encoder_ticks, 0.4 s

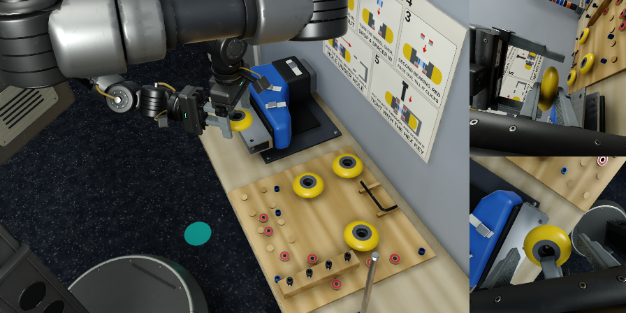R joints 78 43 -106 116 -72 -18 64, 413 -282 893, 0 0 -100, -99 -12 0, 94. L joints 42 -5 -108 58 25 19 -31, 412 -265 886, 13 -99 0, -10 -1 -100, 24. Torso joints 840. Camera -185 -747 1605, 52 43 -74, 51 -85 -13
2932,2537,844,3364,1233,1839,2775,94,2521,1989,815,2713,2331,2262,1699,24,840

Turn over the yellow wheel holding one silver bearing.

2931,2537,845,3364,1233,1838,2775,61,2525,1985,799,2707,2349,2262,1649,0,840
